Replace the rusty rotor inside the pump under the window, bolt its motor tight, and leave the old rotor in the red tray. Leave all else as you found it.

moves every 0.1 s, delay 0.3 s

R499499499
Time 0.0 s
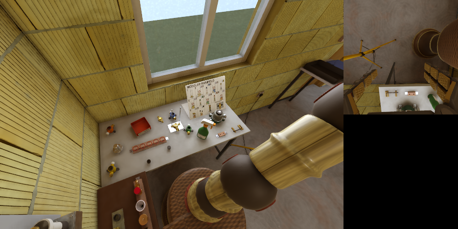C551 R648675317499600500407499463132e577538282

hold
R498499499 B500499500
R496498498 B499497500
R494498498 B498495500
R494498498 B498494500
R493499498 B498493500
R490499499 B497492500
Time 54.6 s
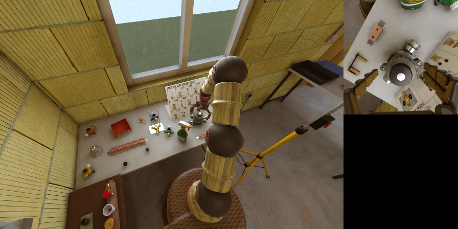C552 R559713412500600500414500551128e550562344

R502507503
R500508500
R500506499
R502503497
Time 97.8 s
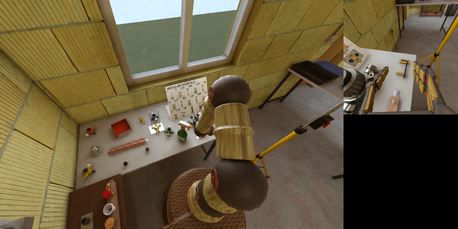C551 R586706382559568544554507416081e543560319

R482489520506534523500
R479490519506535522500
R476491519505536521500
R473490520504539521500
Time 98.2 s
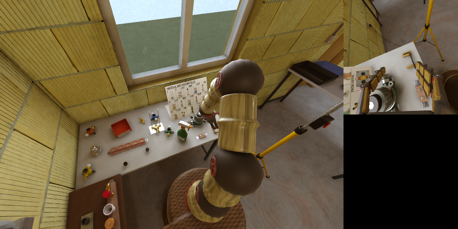C552 R583700391545586525504527404094e545551320

R468490521503544523500
R465491523502548523500
R463492523499550522500
R468501520497542519500
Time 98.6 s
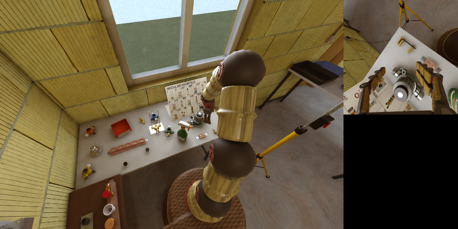C552 R574696399529595513449527418094e547548325

R477517513497528513500
R487529505497514507500
R493531499
R496527498500501501500
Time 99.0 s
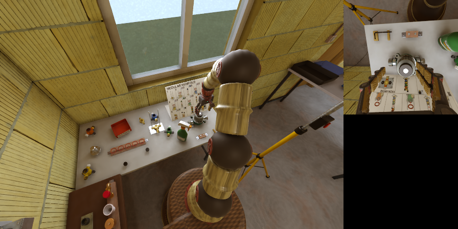C552 R561695410504600502404504473094e549553334

R498522498
R498515498
R499506499
hold
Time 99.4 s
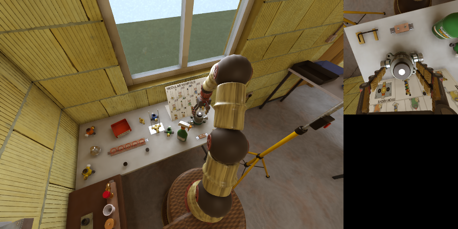C552 R559707410500600500402500481094e549560340

hold
hold
hold
R499498498
R498498498
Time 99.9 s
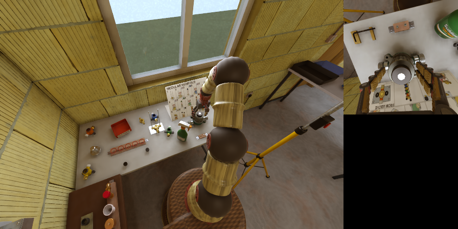C552 R559710410500600500402500481094e549561341

hold
hold
hold
R500498499500500500460
R500498499500500500460
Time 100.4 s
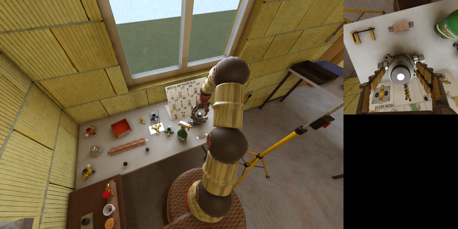C552 R558710410500600500402500481094e549561341

R500498499500500500460
hold
R499498498500500500460
R499498498500500500460
R499498499500500500490
R499498499500500500490
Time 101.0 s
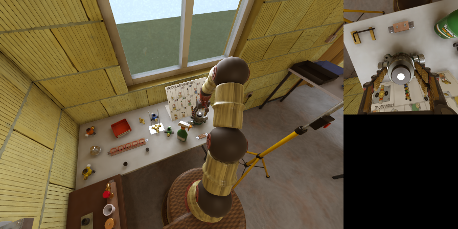C552 R558710410500600500402500481081e549561341

R499498499500500500490
hold
hold
hold
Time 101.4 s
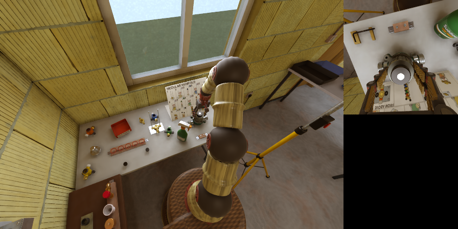C552 R558710410500600500402500481075e549561341

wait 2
R499493499
R499486499
R499475499
R500464500
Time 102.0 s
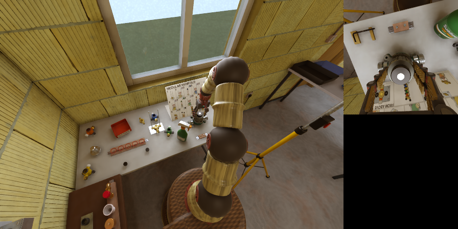C552 R558710410500600500402500481074e549561341

R502454499501499500500
R506454499501496500500
R515465501500490500500
R524480502500484499500
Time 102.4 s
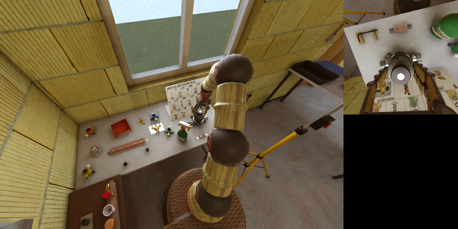C552 R558699410500600500402500480074e549555334

R530491504500481499500
R531495504500480499500
R530495503500479500500
R530495502501479500500
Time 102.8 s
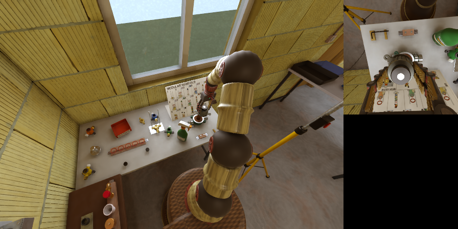C552 R565690411500600500406500465074e551552332

R530494502501480499500
R530495502500480499500
R530495503500480499500
R530495504500480499500
